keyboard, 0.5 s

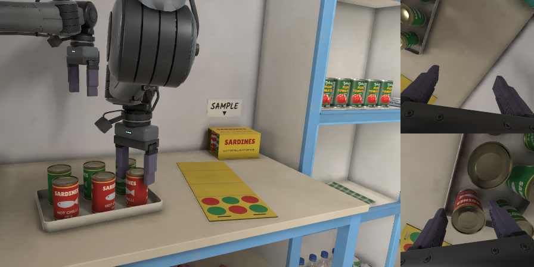R -136 277 743, 0 100 0, -86 0 52, 72. L -335 109 967, 0 100 0, -73 0 68, 94. Base. Camera 361, 1 22 98, 100 -6 0

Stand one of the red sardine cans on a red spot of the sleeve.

R> f1 x28
